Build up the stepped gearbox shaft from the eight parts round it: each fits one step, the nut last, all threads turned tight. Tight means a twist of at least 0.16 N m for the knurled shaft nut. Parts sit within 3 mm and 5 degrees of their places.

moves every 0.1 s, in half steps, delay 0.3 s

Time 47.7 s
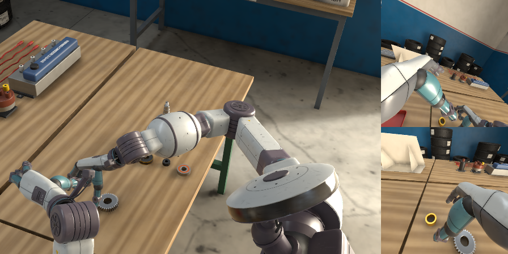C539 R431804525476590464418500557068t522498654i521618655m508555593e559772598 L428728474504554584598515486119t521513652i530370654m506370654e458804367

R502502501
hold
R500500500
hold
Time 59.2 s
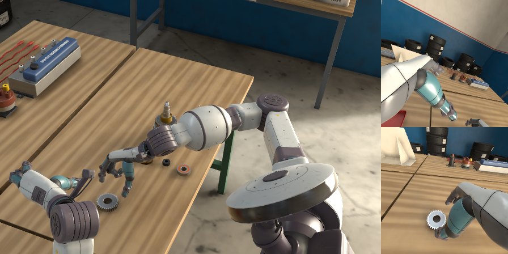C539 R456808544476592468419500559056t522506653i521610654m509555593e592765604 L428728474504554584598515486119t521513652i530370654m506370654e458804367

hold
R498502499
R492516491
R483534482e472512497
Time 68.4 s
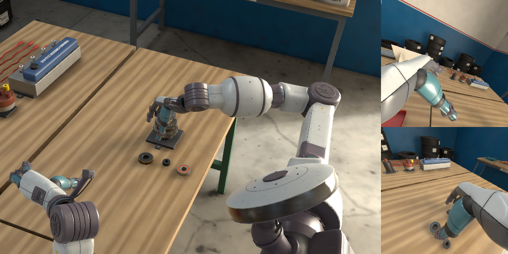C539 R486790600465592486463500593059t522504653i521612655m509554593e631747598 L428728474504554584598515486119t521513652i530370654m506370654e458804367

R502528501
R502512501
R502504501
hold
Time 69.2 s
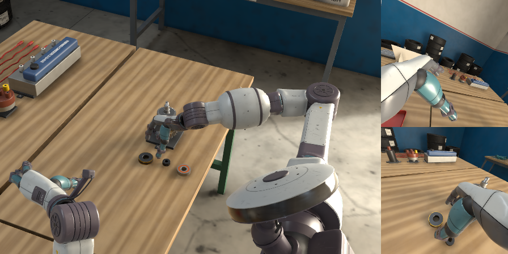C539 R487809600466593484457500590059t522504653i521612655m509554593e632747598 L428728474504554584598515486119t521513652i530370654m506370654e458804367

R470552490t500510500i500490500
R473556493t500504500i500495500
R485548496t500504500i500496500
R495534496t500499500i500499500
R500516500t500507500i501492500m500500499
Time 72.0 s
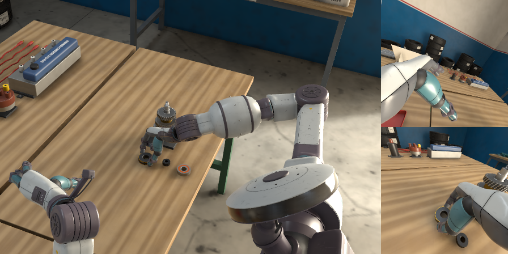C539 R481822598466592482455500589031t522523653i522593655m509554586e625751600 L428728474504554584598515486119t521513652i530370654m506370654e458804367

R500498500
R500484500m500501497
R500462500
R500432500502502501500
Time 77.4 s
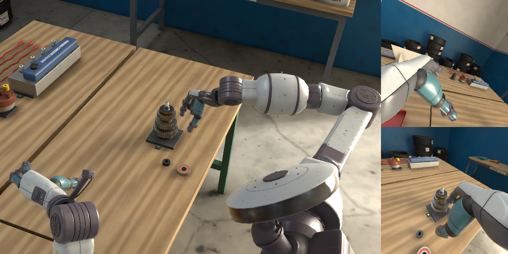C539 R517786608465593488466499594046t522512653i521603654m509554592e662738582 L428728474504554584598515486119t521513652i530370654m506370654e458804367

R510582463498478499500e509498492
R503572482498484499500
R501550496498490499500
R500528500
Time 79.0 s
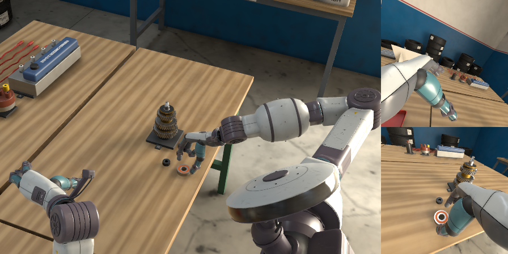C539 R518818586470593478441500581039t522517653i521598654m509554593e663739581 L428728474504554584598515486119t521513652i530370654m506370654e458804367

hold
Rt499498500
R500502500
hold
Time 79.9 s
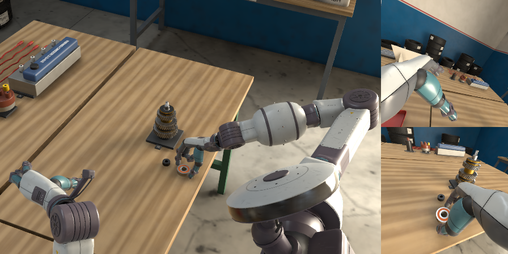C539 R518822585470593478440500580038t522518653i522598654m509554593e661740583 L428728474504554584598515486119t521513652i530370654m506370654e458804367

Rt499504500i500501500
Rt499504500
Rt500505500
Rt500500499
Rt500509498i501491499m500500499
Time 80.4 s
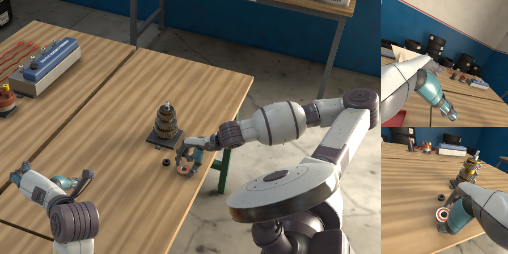C539 R518822585471593477439501580031t522524654i522595654m509554593e661740583 L428728474504554584598515486119t521513652i530370654m506370654e458804367

Rt500518496i502482497m500500496
Rt501526494i503475495
Rm500500496
R500492500t501526494i503476495m500500496
R500474500m500500496
R499450502t502526494m500500496
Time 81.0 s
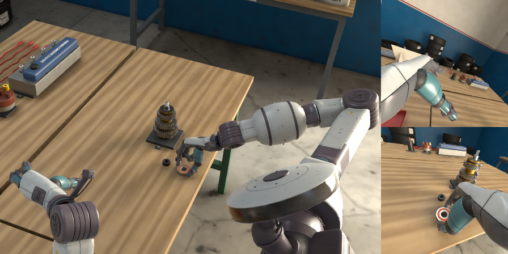C539 R517822585471593477439501580027t522526653i522592654m509554589e661740583 L428728474504554584598515486119t521513652i530370654m506370654e458804367

R500426503500504500500t503525494m500500496e514494488
R498408509500510500500e510500490
R493400520500516500500m500500496e501504498
R487400530500520500500
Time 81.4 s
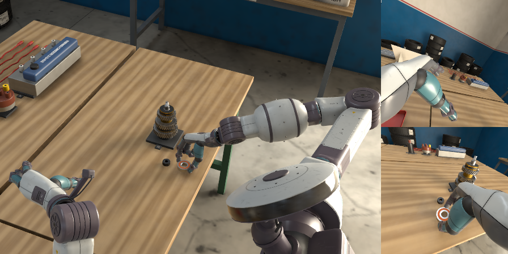C539 R517815586471593478440500580027t521527653i522592654m509554584e662739582 L428728474504554584598515486119t521513652i530370654m506370654e458804367

R482404541500522500500
R479412552500524500500m500502498
R475418561500524500500e459514529
R472426569500524500500
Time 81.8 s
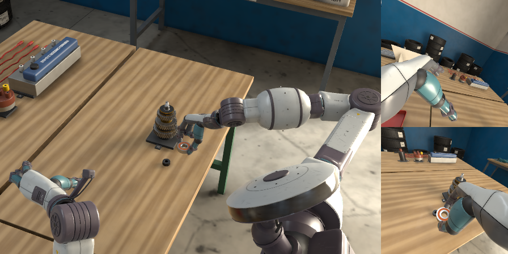C539 R516795591468593481450500587027t521527653i522592654m509554580e663739581 L428728474504554584598515486119t521513652i530370654m506370654e458804367

R467438578501524498500
R466454587501524498500t504525495
R461470593502524501500
R461486593502522501500
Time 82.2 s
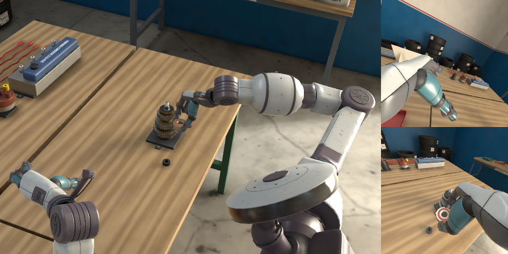C539 R510779604465593487465501594027t521527653i522592654m509556578e656741586 L428728474504554584598515486119t521513652i530370654m506370654e458804367

R464500588503518500500
R470506575503514500500
R478508553502510501500
R486506532
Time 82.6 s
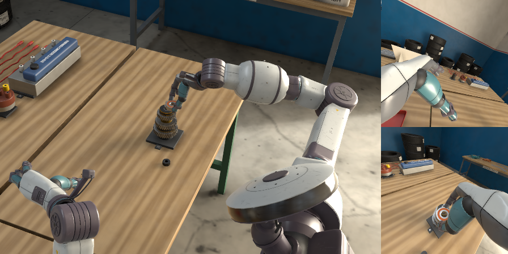C539 R502774623464593492481501598027t522527653i522593654m509556578e643743593 L428728474504554584598515486119t521513652i530370654m506370654e458804367

R494502518
hold
hold
hold
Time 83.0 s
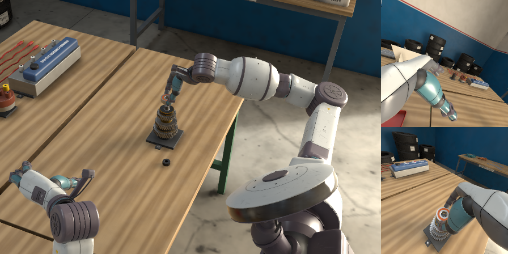C539 R498775633464593494486501599027t522527653i522593654m509556578e636745596 L428728474504554584598515486119t521513652i530370654m506370654e458804367

R500514500
R500528500e503508500
R500538500e503508500
R500538500e504500498
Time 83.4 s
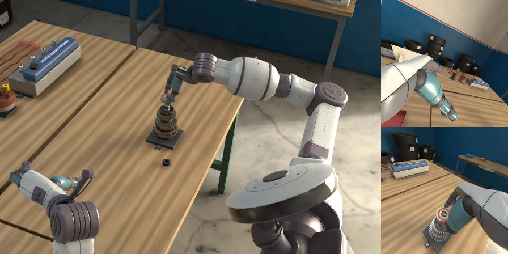C539 R498775633463593495486500599027t522527653i522593654m509556578e636745596 L428728474504554584598515486119t521513652i530370654m506370654e458804367

R502534501
R500526500
R500512500
R501504498
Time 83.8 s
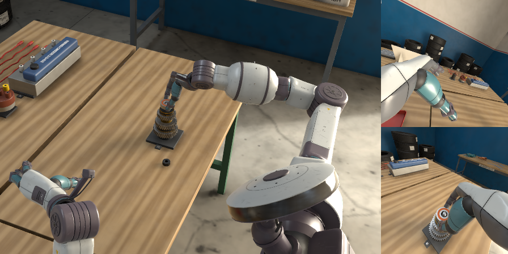C539 R498783634464593495486500599027t522527653i522593654m509556578e637746596 L428728474504554584598515486119t521513652i530370654m506370654e458804367

hold
hold
Rt502518496i502481497
Rt501506499i501493499
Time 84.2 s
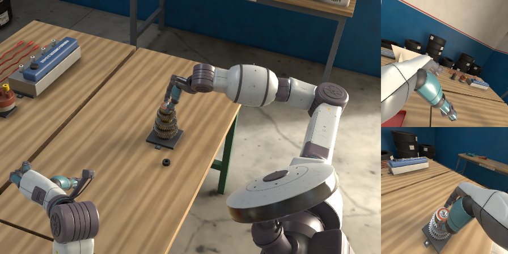C539 R498786634463593495486500599027t522527653i522593654m509556578e637745596 L428728474504554584598515486119t521513652i530370654m506370654e458804367

R500498500t500499500i500501500
R503494500
R507482500t500499500
R514464501i500500499
R525440496501496498500t500497500i500502500
R531428488502492497500t500491500i500507500m500499506
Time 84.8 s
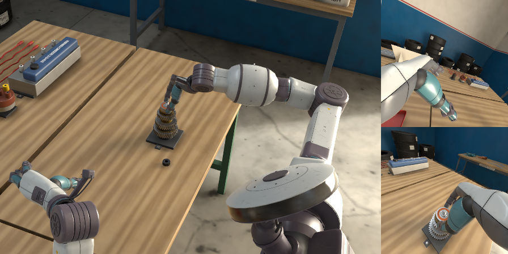C539 R498785633463593495486500599030t522525653i521595655m509556578e637745596 L428728474504554584598515486119t521513652i530370654m506370654e458804367

R529444464505480494500t499491500m500498509
R519476442506470489500m500499510
R504508434507466488500i500500501m500499508e519500492
R495530436508464489500i500499500m500500505e512502494
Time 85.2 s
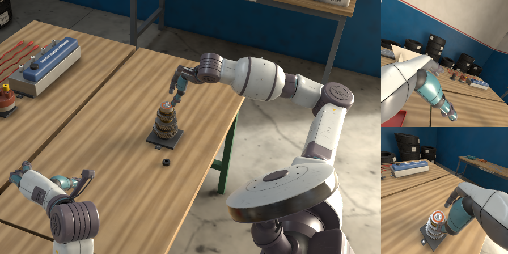C539 R503773632465593495482499598037t522520653i521599654m509555581e641744594 L428728474504554584598515486119t521513652i530370654m506370654e458804367

R490542443508464489500m500500503
R491544446507464488500m500500502
R491544448507464488500
R491542448507464490500
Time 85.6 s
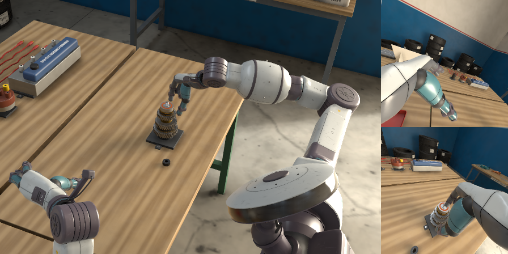C539 R505775618474596493458495591041t522516653i521600655m509554591e645743592 L428728474504554584598515486119t521513652i530370654m506370654e458804367

R491546451507464490500
R492550454507464488500
R491556458507466488500
R490562463507466490500
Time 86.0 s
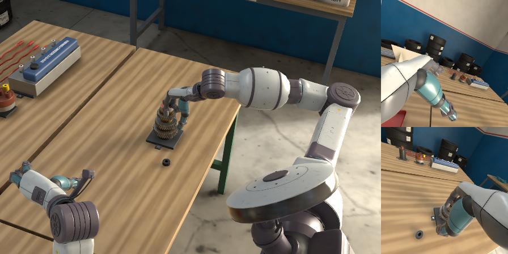C539 R503784607484599494436495577041t522516653i521600654m509554593e645742592 L428728474504554584598515486119t521513652i530370654m506370654e458804367

R493570470507464490500e489506504
R495572479507466490500e491510506
R497562490504474491500
R497548498504482495500
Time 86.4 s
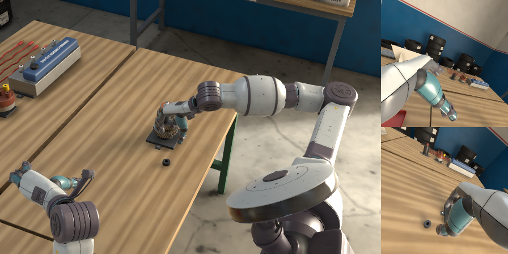C539 R502796599494600497418497558041t522516653i521600654m509554593e644742593 L428728474504554584598515486119t521513652i530370654m506370654e458804367

R500528500502490497500
R501512498
R500502500
hold
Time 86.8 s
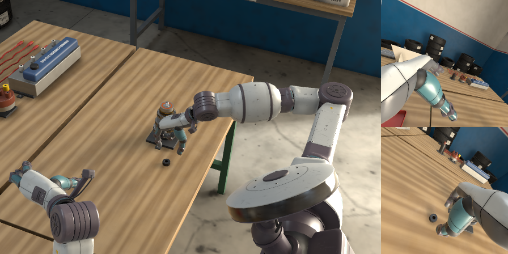C539 R502809597500600500409500542041t522516653i521600654m509554593e641743594 L428728474504554584598515486119t521513652i530370654m506370654e458804367

hold
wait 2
R495518494t500504500i500497500
R491536488t500507500i500493500
R491552486t500510500i501490500
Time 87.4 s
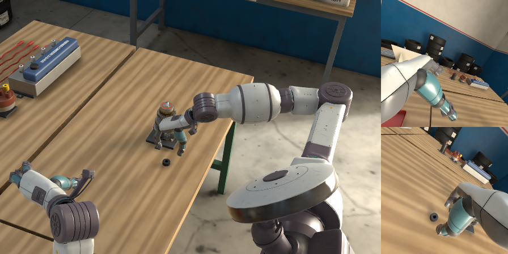C539 R502809597500600500409500542041t522516653i521600654m509554593e641743594 L428728474504554584598515486119t521513652i530370654m506370654e458804367

R491552488t500506500i501493500
R495544494t500505499i500495499m500500499
R498532499t500499500i499500500m500501500
R500516500t500501500i500498501
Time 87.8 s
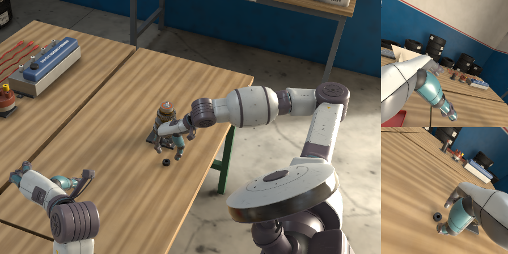C539 R501816595500600500409500542032t522522653i522594654m509554593e639744595 L428728474504554584598515486119t521513652i530370654m506370654e458804367

Rt500503500i500498501m500500501
Rt500504500i501496500
Rt500510499i501490498m500500498
R501504498500498500500t501518496i503481495m500499496
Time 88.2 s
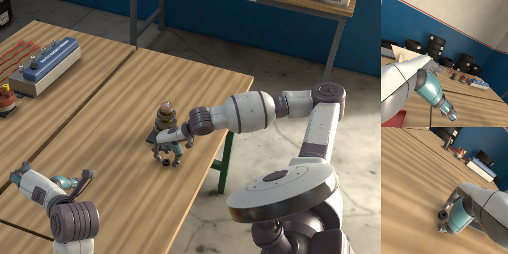C539 R500822595500600500409500542027t522525653i522590655m509555592e637745596 L428728474504554584598515486119t521513652i530370654m506370654e458804367

R500504500500496500500t502520495i503481495
R500502500500496500500t501514497i502488497m500500496
R499500502t501507499i501494499m500500496
Rt500507499m500500496
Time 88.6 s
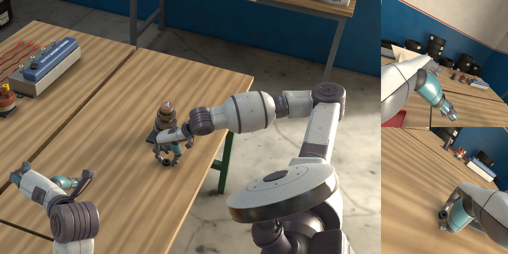C539 R500822594500600500409500541013t522534652i523580653m509554591e637745596 L428728474504554584598515486119t521513652i530370654m506370654e458804367

Rm500500496
Rt500509498i501491498m500500496
hold
Rm500500496
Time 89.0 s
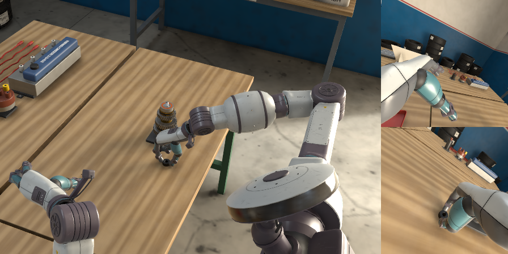C539 R500822594500600500408500540011t522536652i524580653m509554586e637745596 L428728474504554584598515486119t521513652i530370654m506370654e458804367

hold
hold
Rm500502499
hold
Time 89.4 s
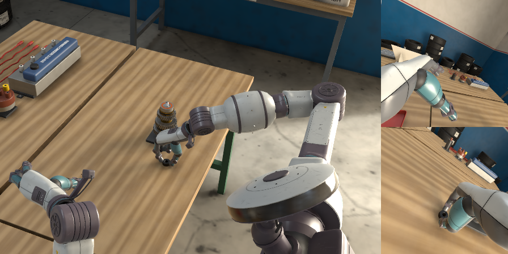C539 R500822594500600500408500540011t522536652i524580653m509554582e637745596 L428728474504554584598515486119t521513652i530370654m506370654e458804367

hold
R500482500
R500460503500498500500
R501432508500496500500e509500494
R500412517500492500500e509500494
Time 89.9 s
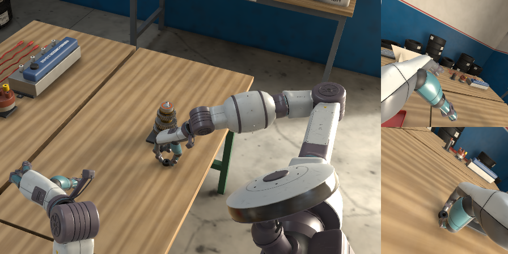C539 R500822594500600500408500540012t522536652i524580653m509556579e637745596 L428728474504554584598515486119t521513652i530370654m506370654e458804367

R499398529500488500500e508498496
R499394539500484500500e504498498
R498396546498482499500e496502502
R497402550498482499500e488508506
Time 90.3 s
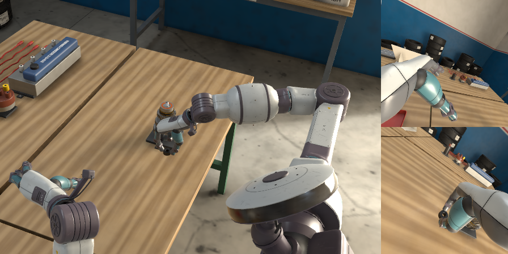C539 R500807597500600500407500536012t522536652i524580653m509556579e639744595 L428728474504554584598515486119t521513652i530370654m506370654e458805367

R498406560500482500500e481508508
R498416573500480500500e470514513
R497434588500480500500e461514516
R495452598500482500500
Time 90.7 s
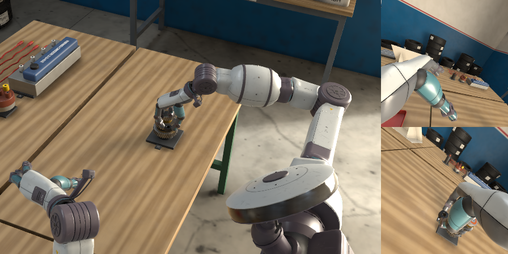C539 R499786607500600500403500524012t522536652i524580653m509556579e639744595 L428728474504554584598515486119t521513652i530370654m506370654e458804367

R495472601501486498500
R494488595501488498500
R496496576500492500500
R498500553500496500500
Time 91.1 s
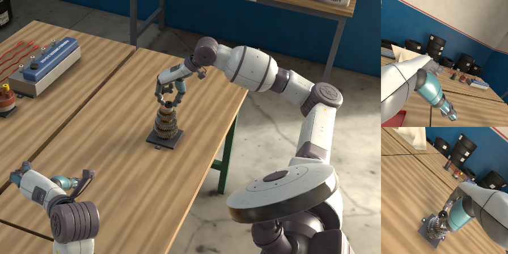C539 R498773625500600500401500510012t522536652i524580653m509556579e632747598 L428728474504554584598515486119t521513652i530370654m506370654e458804367

R500500527503498500500
R500500510
hold
hold
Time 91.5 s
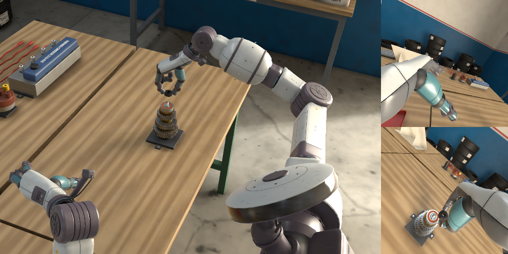C539 R497772640500600499400500504012t522536652i524580653m509556579e624749600 L428728474504554584598515486119t521513652i530370654m506370654e458804367

R500500500
hold
hold
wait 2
R498502486
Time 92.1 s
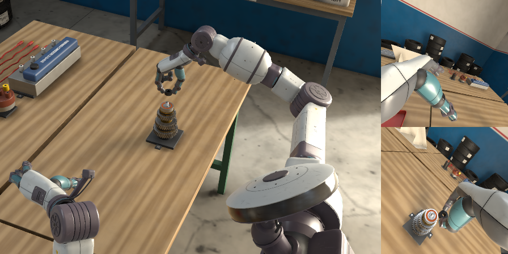C539 R497772640500600500400500504012t522536652i524580653m509556579e624749601 L428728474504554584598515486119t521513652i530370654m506370654e458804367

R496506472
R497512468
R499516474
R501518486
R501514496
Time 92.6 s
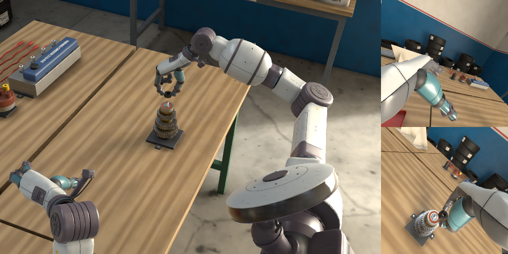C539 R497773637500600500400500504012t522536652i524580653m509556579e625749600 L428728474504554584598515486119t521513652i530370654m506370654e458804367

R500508500499500502500
hold
hold
hold
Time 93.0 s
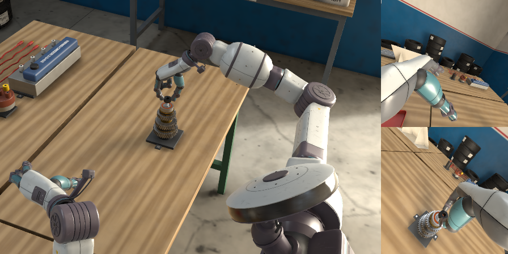C539 R497777634500600500400500504012t522536652i524580653m509556579e627748600 L428728474504554584598515486119t521513652i530370654m506370654e458804367

R498502499
R498504499
R498508499t502509498i501490498m500500499
R500508500
R500508500
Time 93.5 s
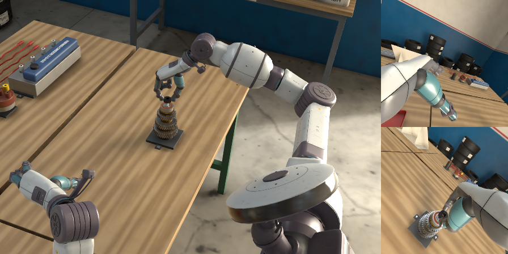C539 R497777634500600500400500504012t522536652i524580653m509556579e627748600 L428728474504554584598515486119t521513652i530370654m506370654e458804367

R500508500
R500508500
R500508500
R500506500
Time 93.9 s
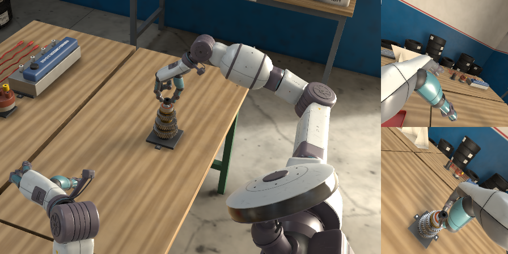C539 R497778634500600500400500504012t522536652i523579654m509556578e627748599 L428728474504554584598515486119t521513652i530370654m506370654e458804367

R500500500t501510498i502489497
hold
hold
hold
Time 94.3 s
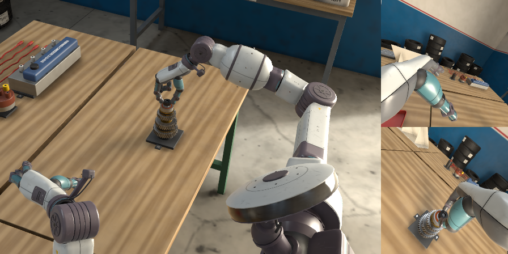C539 R497780634499600500400499504012t522536652i523579654m509556578e628748599 L428728474504554584598515486119t521513652i530370654m506370654e458804367

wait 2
R502500501t500510498i501490498
R514500511t500505499i500495499
R531500523t500499500i501500500
R551500525i501499499
R570502517i501496499
R577502490t500497500i501491498
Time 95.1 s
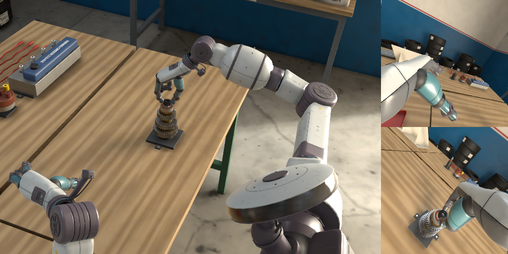C539 R498780635499600500400499504011t523538652i523583655m509556578e628748599 L428728473504554584598515486119t521513652i530370654m506370654e458804367

R567500457t500497500
R516496445t500493501i500502500m500499504
R463498453t500492501i499507501m500499507
R440504480i499507501m500500507
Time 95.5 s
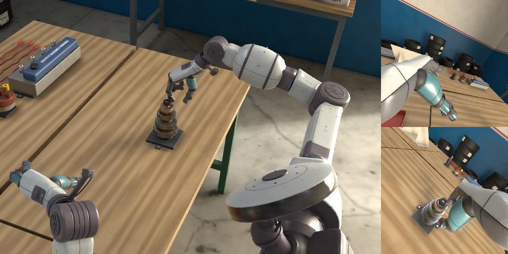C539 R511780636499600500400499505014t522535652i523583654m509556578e638744596 L428728474504554584598515486119t521513652i530370654m506370654e458804367

R450504507t499496500i499505500m500500508
R471502526m500500507
R484500538i498506501m500499506
R500500547i497505501
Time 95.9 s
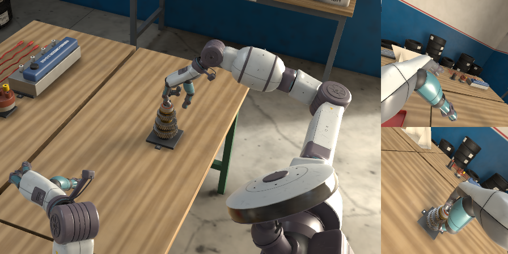C539 R505780629500600500400500504023t522527653i523586654m509555585e639743595 L428728474504554584598515486119t521513652i530370654m506370654e458804367

R516504549i497500500
R534504535i499495499m500500501
R545500513i500493499e531494488
R556498485i500491499
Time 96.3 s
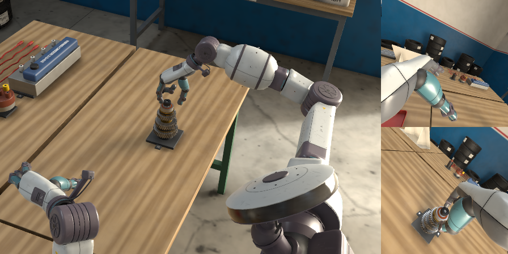C539 R501780635500600500400500503030t521526653i521597655m509554592e632746598 L428728473504554584598515486119t521513652i530370654m506370654e458804367

R554498458i501489499
R514498444i500491499
R465496449i500498500
R444502478i500501500
